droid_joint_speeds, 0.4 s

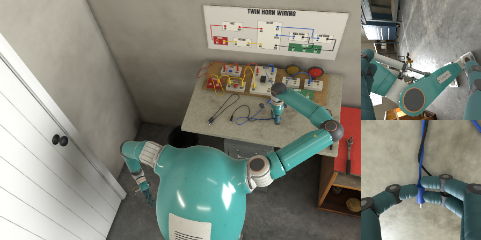R joints 116 82 -80 111 -79 86 -139, 486 -254 874, -1 -1 -100, 97 25 -1, 5, tips 0 -12 129, 12 8 131, -12 11 131. L joints 46 56 -112 53 -20 69 -1, 24 370 455, -68 -63 -38, 24 29 -93, 126, tips 0 75 145, 12 -74 147, -12 -74 147. Torso joints 362. Base. Camera -509 -291 2340, 50 29 -82, 29 -94 -16

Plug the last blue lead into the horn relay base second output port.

[-0.06, -0.01, -0.01, 0.02, -0.06, -0.06, 0.02, 1.00, 0.000, 0.000, 0.000, 0.000, 0.000, 0.000, 0.000, 0.000, 0.000, 0.00, 0.00, 0.00, 0.00, 0.00, 0.00, 0.00, 0.00, 0.000, 0.000, 0.000, 0.000, 0.000, 0.000, 0.000, 0.000, 0.000, 0.000, 0.000, 0.000, 0.000]
